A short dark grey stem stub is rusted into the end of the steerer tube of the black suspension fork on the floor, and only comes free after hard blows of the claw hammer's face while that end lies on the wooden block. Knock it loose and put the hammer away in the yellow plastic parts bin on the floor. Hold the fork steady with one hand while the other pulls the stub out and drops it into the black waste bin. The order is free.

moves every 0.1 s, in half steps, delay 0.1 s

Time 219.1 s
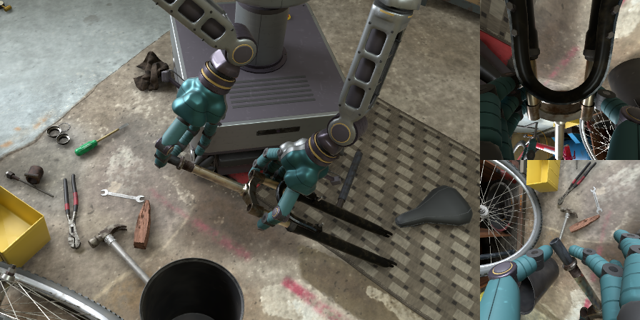C550 R473759471454585476537543582034t500469730i537625732m500532734r463630730e440600488 L539796467453588502495500400123t500582732i537430735m500430735r463425734e593615504

R506498502519468508500t500497501i500525486r500521488
R504496502519468508500t500496501i500526485r500522487
R504496502518468509500t500496501i500521486r500521485
R501496503518468509500t500497501i500516488r500514488
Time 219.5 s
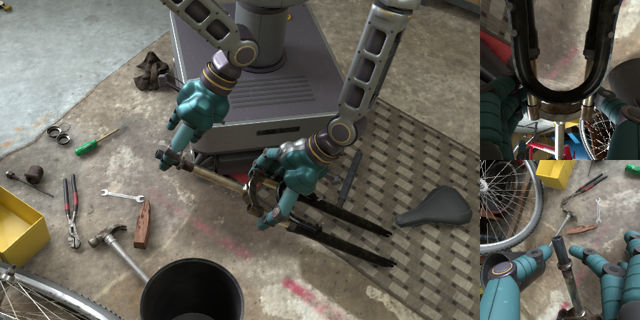C550 R474760470454586476513533593036t500468730i537646721m500532734r463648720e446597484 L539796467453588502496500400123t500582732i537430735m500430735r463425734e593615504

R501496503515474506500t500498501i500511491r500510491
Ri500507494r500506495
R501496503502498501500i500504496
Ri500502498r500502499
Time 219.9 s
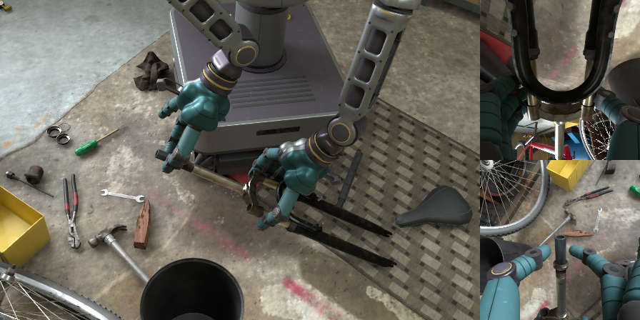C550 R474760470454586477495524597039t500465731i537662709m500532734r463662708e451594482 L539796467453588502496500400123t500582732i537430735m500430735r463425734e593615504

Rt500504500m500496500
hold
Rm500496500
Rt500504500m500496500
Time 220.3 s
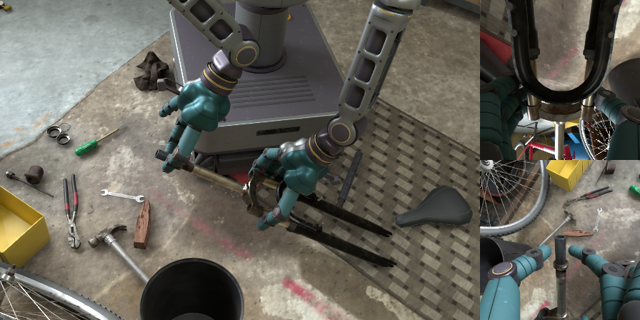C550 R474760470454586477495524597035t500467731i537664707m500530734r463664707e451594482 L539796467453588502496500400123t500582732i537430735m500430735r463425734e593615504

Rt500504500m500496500
Rm500496500
Rt500504500m500496500
Rt500504500m500496500
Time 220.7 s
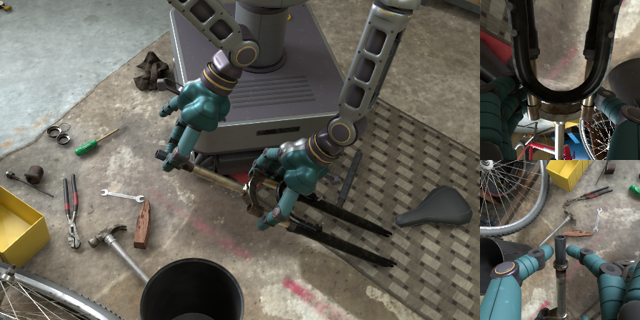C550 R474760470454586477495524597025t500472731i537664707m500525734r463663708e451594482 L539796467453588502496500400123t500582732i537430735m500430735r463425734e593615504

Rm500501500
Rt500504501m500501500
Rt500505498i500497503m500490496r500499501
Rt500511496i500491508m500478492r500494505
Rt500516492i500490508m500469487r500489509
Rt500516493i500490508r500488509
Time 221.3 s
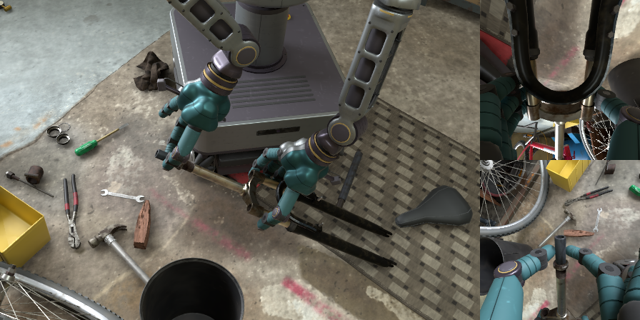C550 R474760470454586477495524597019t500476731i537661709m500523734r463662709e451594482 L539796467453588502496500400123t500582732i537430735m500430735r463425734e593615504

Rt500517493i500490508r500490508
Ri500490507r500490507
Ri500489507r500489507
Ri500489507r500491506
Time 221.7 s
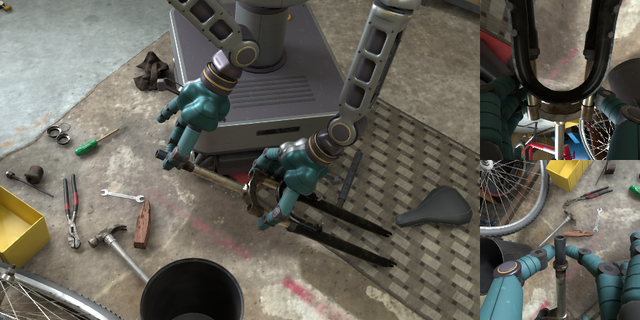C550 R474760470454586477495524597017t500476731i537648720m500522734r463649720e451594482 L539796467453588502496500400123t500582732i537430735m500430735r463425734e594615504

Ri500489506r500490506
R500496500498502499500i500489506r500491505
R500494500493514497500r500494503
R500494500485526494500i500492504r500495502
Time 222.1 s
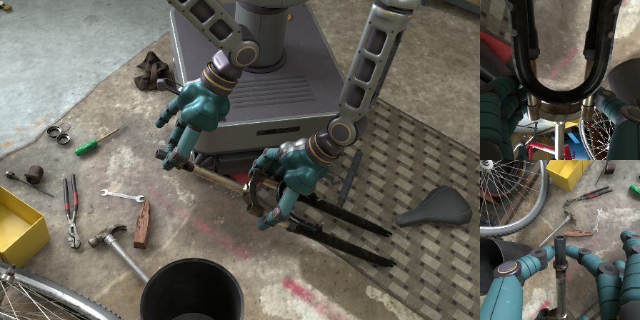C550 R474760470454586477496524597017t500476731i537634728m500522734r463636728e451594482 L539796467453588502496500400123t500582732i537430735m500430735r463425734e594615504

R499494502482532491500i500493503r500495502
R499496502480534490500
R500496500480534490500i500496501m500472488r500495502
R502496501480534492500r500495502
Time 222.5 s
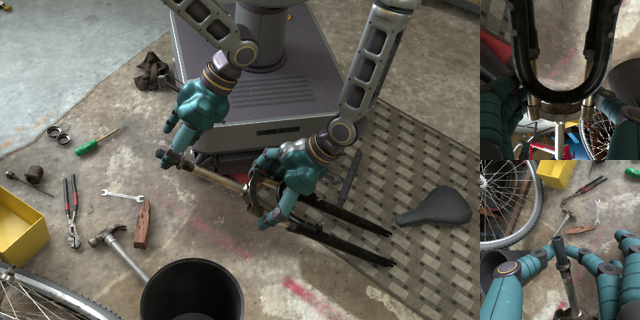C550 R474760471454586477517534593018t500476731i537626732m500522734r463629730e446597485 L539796467453588502496500400123t500582732i537430735m500430735r463425734e594615504

R502494501481532492500
R500494500481532492500
R501494498482530491500
R502496501482528491500
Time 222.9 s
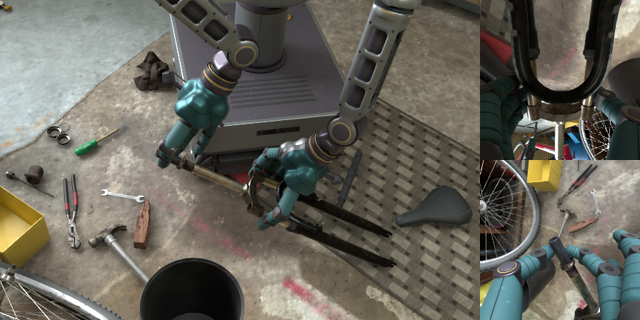C550 R474760471454586477538542582022t500475731i537624732m500525735r463625732e441601488 L539796467453588502496500400123t500582732i537430735m500430735r463425734e594615504

R502496501483526493500
R504496502485526494500
R502494501
R502494501493512495500t500518493m500465485
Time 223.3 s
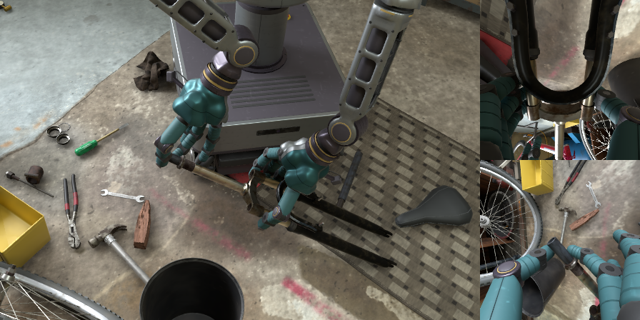C550 R474760470453585477551547571026t500474731i537624732m500528736r463625732e438604491 L539796467453588502495500400123t500581732i537430735m500430735r463425734e594615504

hold
hold
hold
R497488501
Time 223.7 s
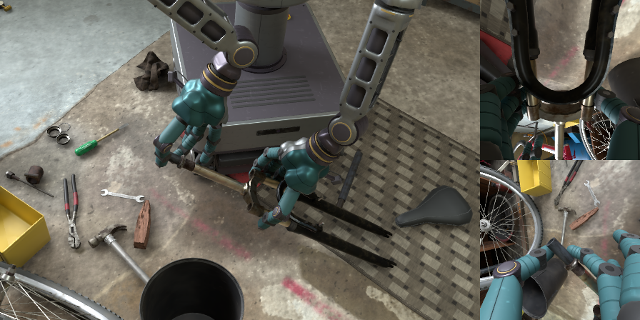C550 R474760470454586477554548570025t500474731i537624732m500528736r463625732e438604491 L539796467453588502495500400123t500581732i537430735m500430735r463425734e594615504

R491486501
R487484501
R486484503
R485482505t500513495
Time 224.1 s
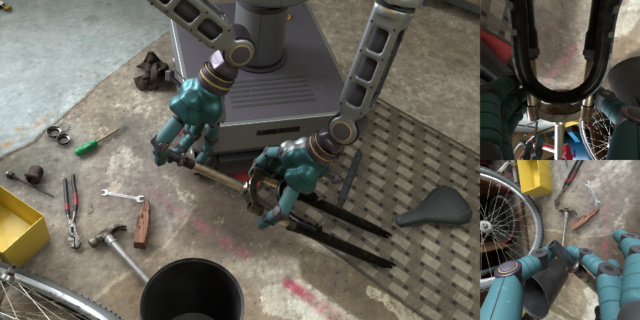C550 R472759470454586477554548569018t500479730i537624732m500525735r463625732e436603492 L539795467453588502495499400123t500581732i537430735m500430734r463425734e594614503

R483482504
R484482502
R487482501t500509496m500469486
R488482502t500510497m500470487
